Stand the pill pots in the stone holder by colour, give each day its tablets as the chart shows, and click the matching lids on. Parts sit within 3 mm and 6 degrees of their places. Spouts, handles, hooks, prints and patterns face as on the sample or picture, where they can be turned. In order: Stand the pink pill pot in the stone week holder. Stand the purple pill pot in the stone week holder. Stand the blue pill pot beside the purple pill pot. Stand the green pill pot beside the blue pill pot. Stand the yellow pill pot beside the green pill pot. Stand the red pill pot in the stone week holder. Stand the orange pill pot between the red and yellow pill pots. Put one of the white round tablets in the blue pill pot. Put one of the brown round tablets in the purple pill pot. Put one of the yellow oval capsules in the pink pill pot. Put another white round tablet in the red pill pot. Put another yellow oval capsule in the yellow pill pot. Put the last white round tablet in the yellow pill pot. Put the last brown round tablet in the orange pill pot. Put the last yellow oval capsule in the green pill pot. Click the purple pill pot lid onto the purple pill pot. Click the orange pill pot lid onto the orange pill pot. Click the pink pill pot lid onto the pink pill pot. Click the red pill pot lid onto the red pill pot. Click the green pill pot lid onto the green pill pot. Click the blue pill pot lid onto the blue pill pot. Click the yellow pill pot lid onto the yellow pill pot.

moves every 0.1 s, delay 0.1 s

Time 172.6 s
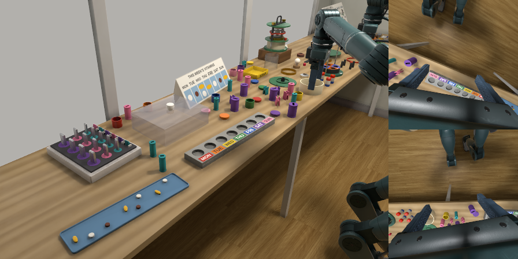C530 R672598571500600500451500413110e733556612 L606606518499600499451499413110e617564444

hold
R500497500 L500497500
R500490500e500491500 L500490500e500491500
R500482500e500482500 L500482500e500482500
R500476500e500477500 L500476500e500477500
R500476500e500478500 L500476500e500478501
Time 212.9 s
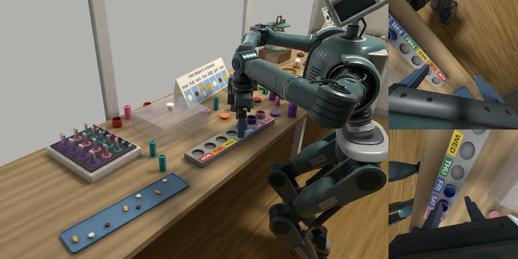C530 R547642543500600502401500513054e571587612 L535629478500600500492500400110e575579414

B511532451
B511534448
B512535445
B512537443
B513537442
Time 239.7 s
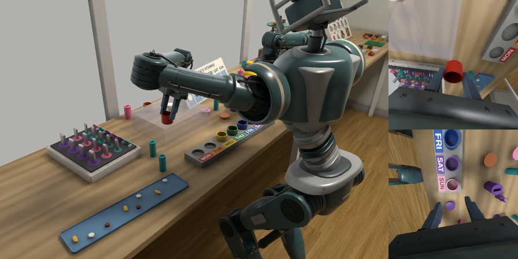C530 R576636569500600500415500552054e635593613 L476638512475594476572501430043e469573454

L547508467499483499500
L545516469500482499500
L540524473500483499500e499504502
L527525482499488499500e498504507
L513520492499492499500
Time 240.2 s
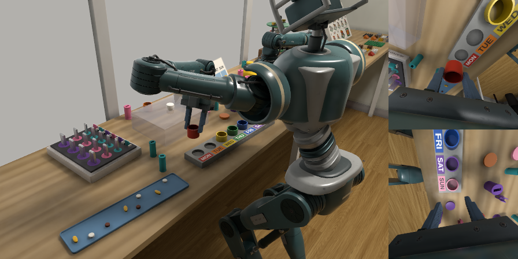C530 R576636569500600500415500552054e635593613 L500645496484594470590501456043e469575451

L505513498
L502508499501498500500
hold
hold
hold
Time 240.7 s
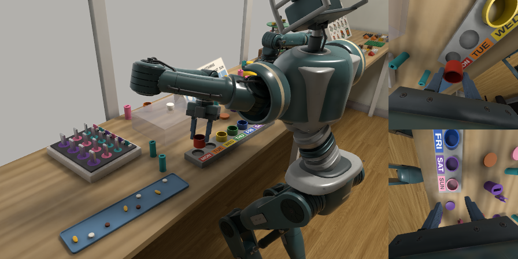C530 R576636569500600500415500552054e635593613 L504651494487594469593501463043e468577453

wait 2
L498508501
L496516501e498511503
L497518501e497516503
L498516501e497514502
L499514501
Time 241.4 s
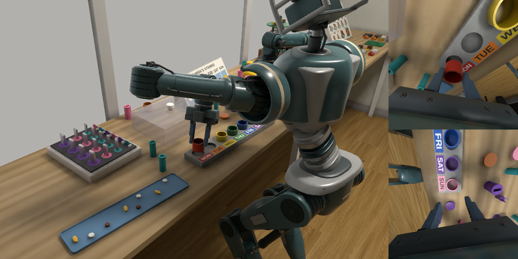C530 R576636569500600500415500552054e635593613 L503656494487594468593500463043e468581454

L500511500
L500509500
L500507500
L500504500e500507500
Le500504499
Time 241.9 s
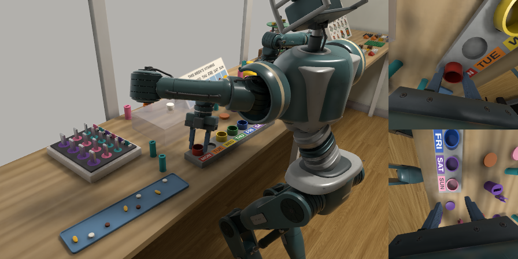C530 R576636569500600500415500552054e635593613 L502662494487594468593501463043e467584456

hold
hold
L500500500500500500511
hold
hold
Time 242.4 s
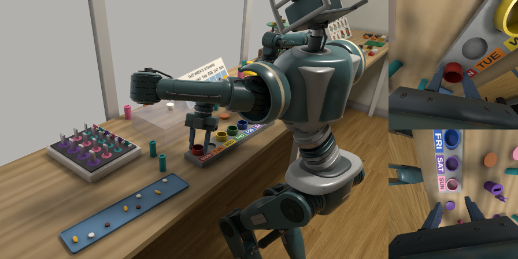C530 R576636569500600500415500552054e635593613 L502662494486594469593501463046e467585455

hold
hold
hold
L500487500500501500500
L499473501500503500500
L495461507500509500500
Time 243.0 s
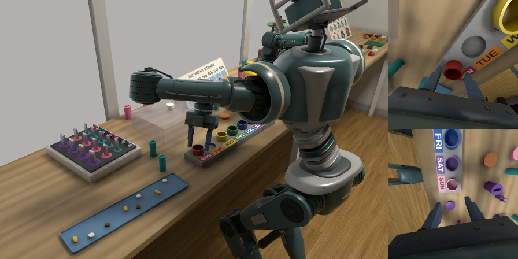C530 R576636569500600500415500552054e635593613 L502659494486594469592501462054e467584455

L490456514500514500500
L484461525499517500500
L478470535499518500500e502481518
L474480543500519500500e502484523
L473488546500519500500e501490525
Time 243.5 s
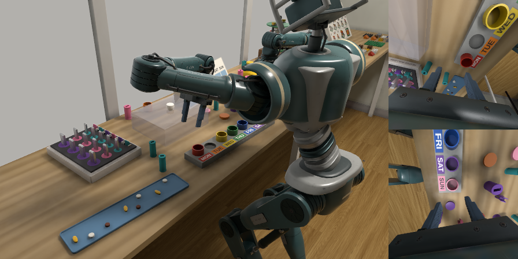C530 R576636569500600500415500552054e635593613 L494639507479594473578500438054e468575456

L472494546500519500500e501495527
L472498547500519500500e501497527
L472500548501518500500e502498527
L472501548501518500500e503500528
L472501548501519501500e503501526
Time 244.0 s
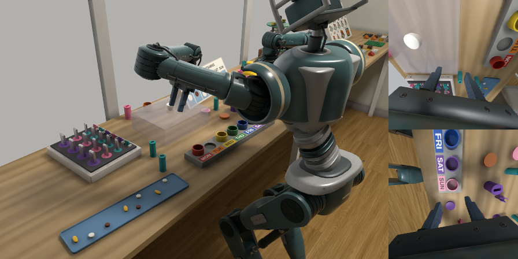C530 R576636569500600500415500552054e635593613 L479637532472594482553500415054e469572471

L471501548501519501500e504503527
L472501548500518500500e505504527
L472501548500518500500e507504529
L473501548501519501500
L472501548501519501500
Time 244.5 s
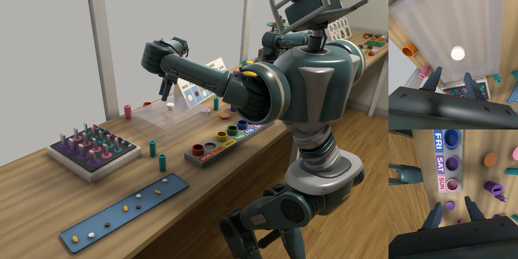C530 R576636569500600500415500552054e635593613 L464637557467594492522499402054e472573486

L472503548501519500500
L472505548501519500500
L473510547501519501500
L475517545501518501500
L478528539501518501500
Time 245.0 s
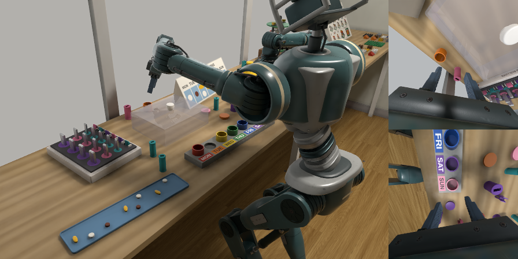C530 R576636569500600500415499552054e635593613 L450640582466594504487499401054e478580504

L482536531501517500500
L489532518501513500500
L495524509501508501500
L498514503501504501500
L499508501500502501500
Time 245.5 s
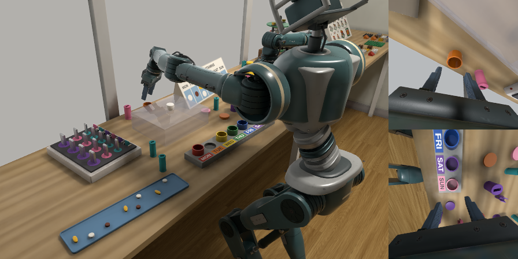C530 R576636569500600500415500552054e635593613 L444654594468594512465500407054e486592516

L500504500500501500500
hold
hold
hold
hold
L500508499
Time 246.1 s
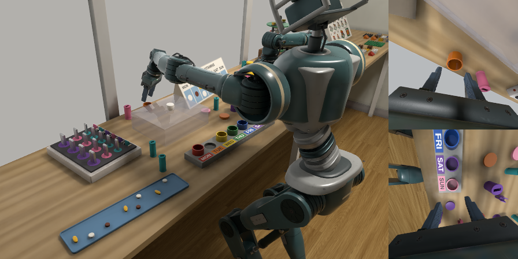C530 R576636569500600500415500552054e635593613 L444655594468594512463500407054e486593516

L500516499
L500521500
L500521500
L501517500
L500511500
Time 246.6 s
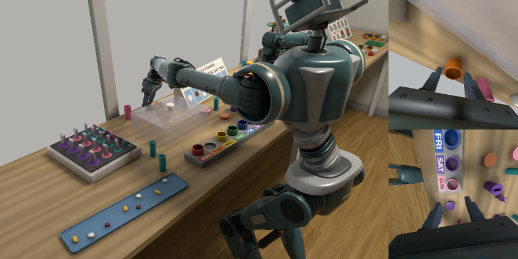C530 R576636569500600500415500552054e635593613 L444664593468594512463500407054e486598517

hold
hold
hold
L500500500500500500478
hold
hold
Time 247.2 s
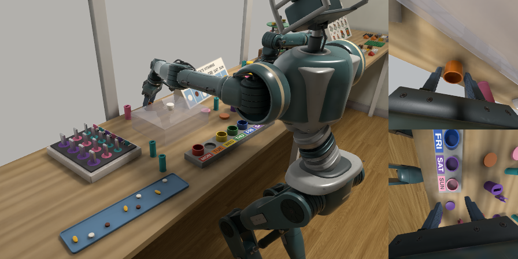C530 R576636569500600500415500552054e635593613 L444666594468594512463500407049e487599517

hold
hold
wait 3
L500487499500497500500
L501473498500494500500
L503458495500490500500
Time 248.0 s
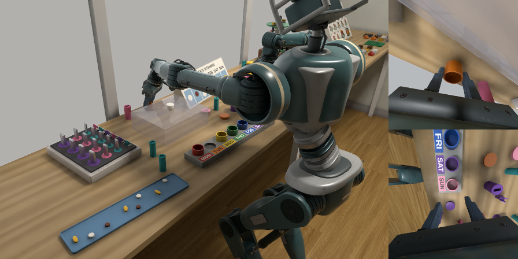C530 R576636569500600500415500552054e635593613 L444664593468594512465500406043e487598517

L508452490500487500500
L513452482499485500500
L519458474499484500500
L525467467499484499500e486467471
L529476461500484499500e485472468
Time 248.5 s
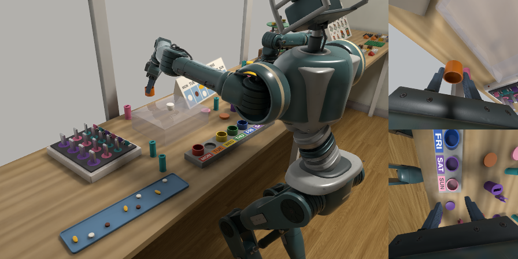C530 R576636569500600500415500552054e635593613 L449641586465594504488500401043e481583510

L532487457499483499500
L534495456499483499500
L535498456499484499500
L535500456499484500500
L535501456499484500500
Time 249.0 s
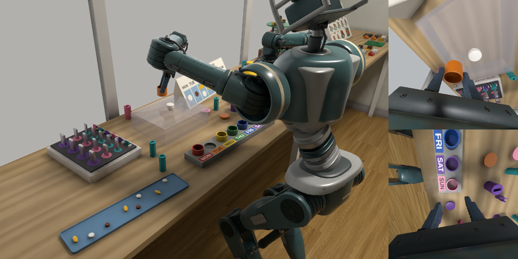C530 R576636569500600500415500552054e635593613 L466634564466594494518500402043e475573493

L535501456499484499500
L536500456499483499500e495493478
L536501456499483499500e497493481
L535501456499484499500e497495482
L535501456499484499500e497497483
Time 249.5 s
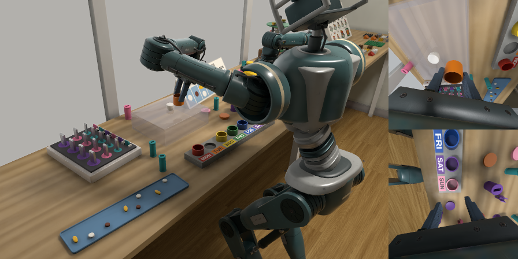C530 R576636569500600500415500552054e635593613 L485633541469594485546501411043e472569482

L536502456500484499500e498497484
L536505457499484500500
L535510457499483500500
L533516459499483499500
L529526464499484499500
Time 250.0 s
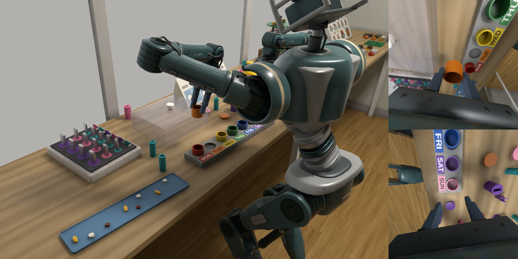C530 R576636569500600500415500552054e635593613 L504636518474594476570501428043e471568474

L524534472499485499500e497512506
L515531484500489499500
L507522493500493499500
L502513498500496499500
L500507500
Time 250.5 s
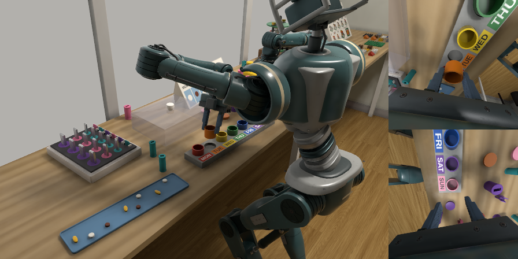C530 R576636569500600500415500552054e635593613 L514650506482594471584500446043e469574476

L500503500500499500500
hold
hold
hold
hold
L500508501
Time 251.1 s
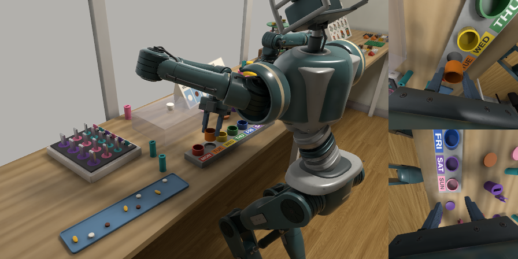C530 R576636569500600500415500552054e635593613 L514652506482594470585500448043e469575476

L500515501501500501500
L500518501
L500516501
L500514500
L500511500
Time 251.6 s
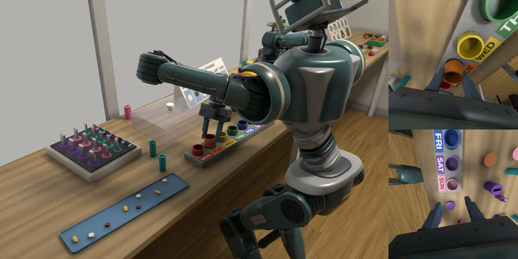C530 R576636569500600500415500552054e635593613 L514659506481594471585501448043e469579479

L500508500
L500506500
L500504500
hold
hold
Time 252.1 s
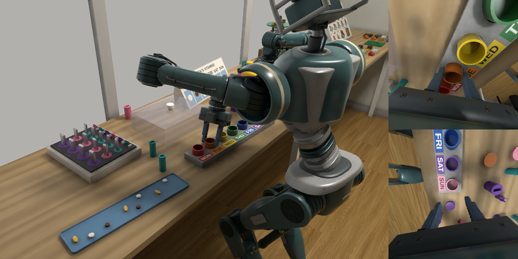C530 R576636569500600500415500552054e635593613 L514663506481594471585501448043e468582480

L500501500500500499511
L500500500
L500500500500500500500
hold
hold
hold
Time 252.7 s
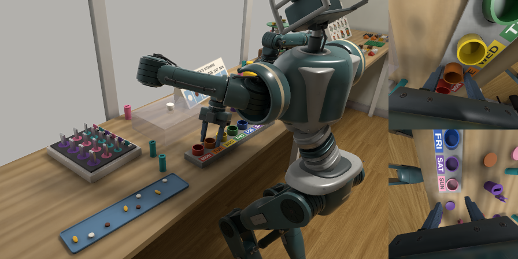C530 R576636569500600500415500552054e635593613 L514663506482594471585501448054e468582480

R509495508 L500487500500499500500
R520490516 L499475499501497500500e500483487
R532490525 L492474493502491499500
R540494531 L483481486503486498500
R543497533 L478488481504483498500
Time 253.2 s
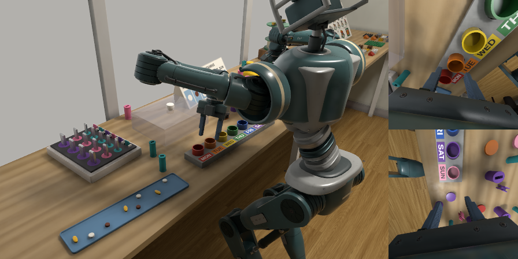C530 R585633577499600500415499552054e648592612 L511654504485595472590501456054e468577474

R545499534 L477493479505482498500
R545500535 L476496479505482499500
R544500534500500499500 L476498478504483499500
R543500534 L477499477504483499500
R543501534 L478500477505483500500
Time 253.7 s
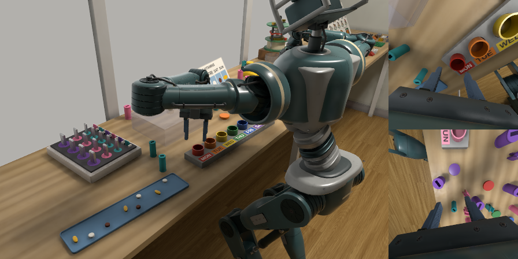C530 R609633595499600500415500552054e680594597 L499651493497597478599500487054e470585439

R544503535 L478500476505482501500
R542505533 L478500476505482501500
R532508525 L479500475504482501500
R520509516 L479500475504483501500e533528465
R510506508 L481501474504483501500e534524470
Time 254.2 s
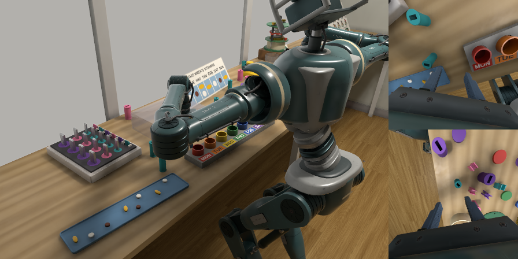C530 R629635612499600500415499552054e696592581 L488651479503599487598500520054e485599413

L481501473505482501500e536515471
L482501472504482502500e534504475
R499500500 L482502473504483503500e532499479
L484509475504483503500
L486516477503484503500
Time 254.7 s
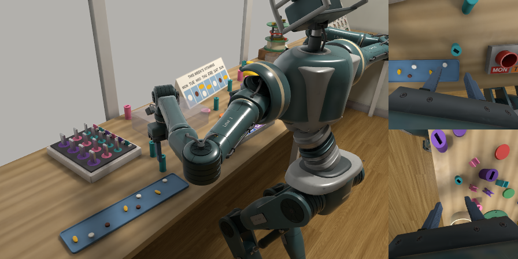C530 R630636613500600500415500552054e697592579 L478652465502600497586500551054e504606398

L492519486502489502500
L497517495501495501500
L499512500
L500507501
hold
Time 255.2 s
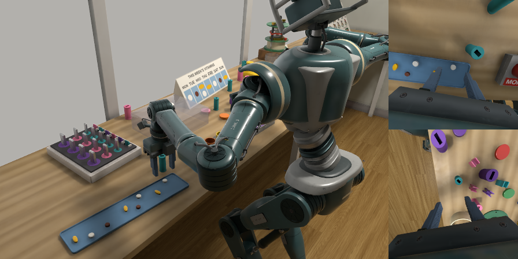C530 R630636613500600500415500552054e697592580 L475660460500600500578500562054e513607394

L500501500
L500500500
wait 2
L501504499500498500469
L501508499500497500500
L501509499500497500500
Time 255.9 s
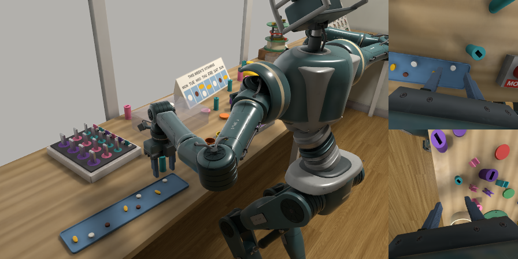C530 R630636613500600500415500552054e697592580 L475662460500600500577500563047e513607394

L501508499500497500500e503504499
L501508498500497500500
L501508498500497500500
L500508499
L500508500
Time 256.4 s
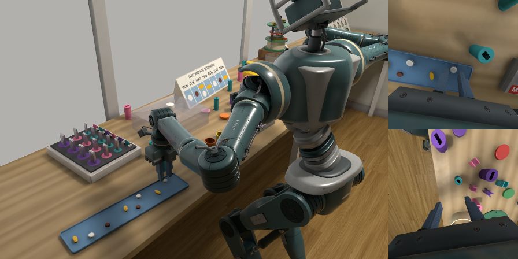C530 R630636613500600500415500552054e697592580 L476666459500600500574500567023e514608394

L500508500
L500507500
L500504500
hold
hold
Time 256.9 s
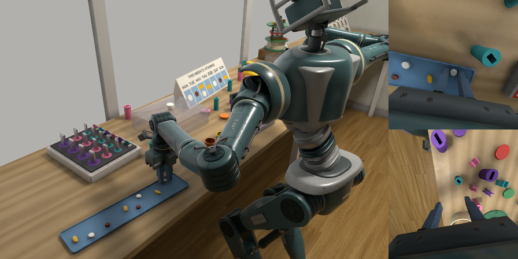C530 R630636613500600500415500552054e697592580 L476669459500600500574500567023e513607394

L500500500501500500487
hold
hold
hold
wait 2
L501487501
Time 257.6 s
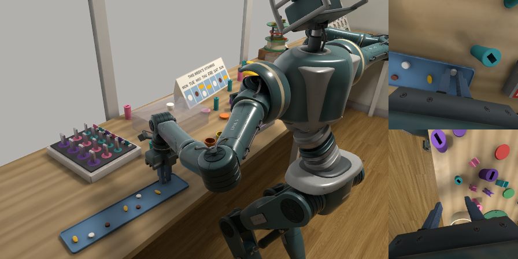C530 R630636613500600500415500552054e697592580 L476669459500600500574500567015e514607394

L501473504500501500500e498502501
L505464513499502500500e488501505
L509461524499503500500e475498512
L513467535500503500500e465492518
R500500500499500500500 L517476542500503499500e457487524
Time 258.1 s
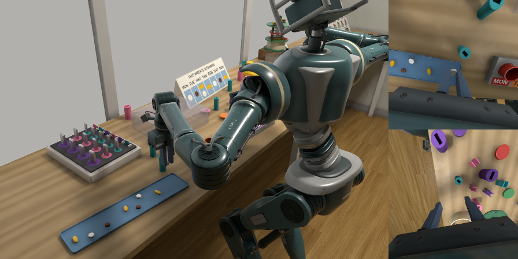C530 R630636613500600501415500552054e697592580 L478653466499600500576500565015e509607396

L521485546500503499500e453483532
L523492548500504500500
L526496547500503500500
R500501500 L529499546501503499500
L531501545501503499500
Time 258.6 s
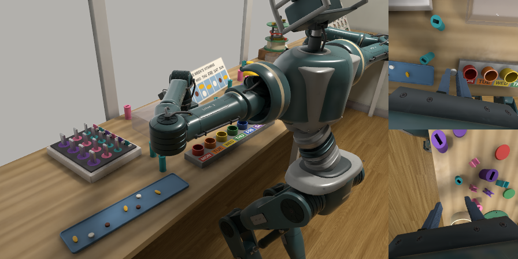C530 R630636613500600500415500552054e697592580 L490647491499600499580501561015e485597414

L532501543501503499500
L534500541501503499500e475475564
Re500503500 L536500540500503499500e481475569
L538500539500503500500
L540501537501503500500
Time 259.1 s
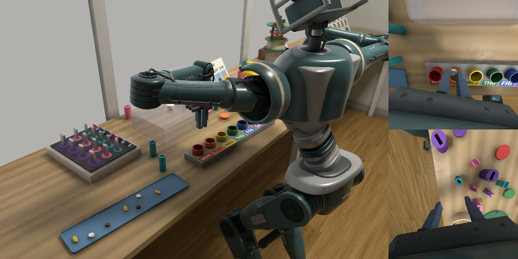C530 R630636613500600500415500552054e697592580 L508648514500600499583501556015e468583447

L542500534501503499500
L543500532501503499500
L545500530501503499500e515491565
L547501529500503499500e521491564
L547503526500503499500
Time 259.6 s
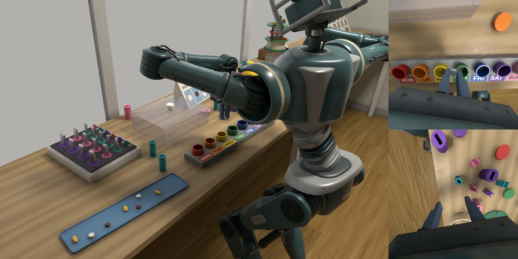C530 R630636613500600500415500552054e697592580 L531648531500600500586500551015e470577485

L545504523500503500500
L534505516501502500500
L522506509
L511505505501501499500
L505502503
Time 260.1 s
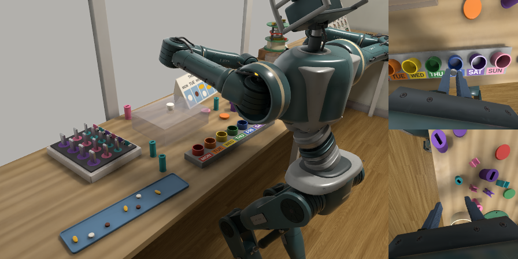C530 R630636613500600500415500552054e697592580 L550650540500600500588500548015e483577509

hold
L500500500
hold
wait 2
L499506501
L498512502
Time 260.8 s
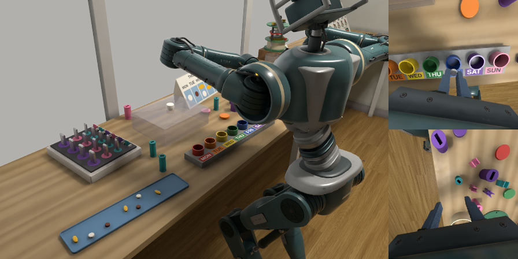C530 R630636613500600500415500552054e697592580 L550651541500600501588500547015e483577511

L498516503
L498516502
L499513501
L500508500
hold
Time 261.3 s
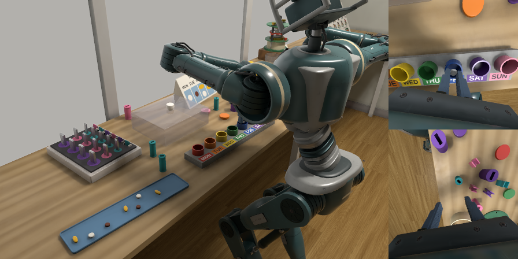C530 R630636613500600500415500552054e697592580 L549658542500600500588500547015e483582512

L500501500
hold
hold
L500500500500500500511
hold
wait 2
